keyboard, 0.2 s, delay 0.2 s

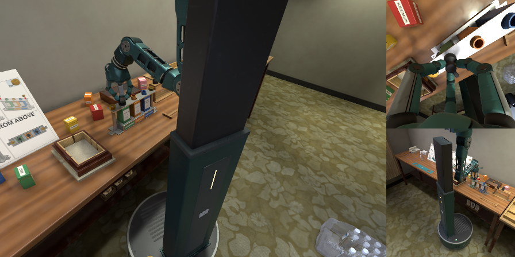R -254 478 789, 3 100 4, 99 -3 -13, 18, tips 0 -20 152, 18 10 152, -9 5 152. Base. Camera 634, 7 61 79, 99 -12 0

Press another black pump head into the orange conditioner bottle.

> r3 z17 thumb 0 -2 0 index 2 1 0 middle -7 3 0
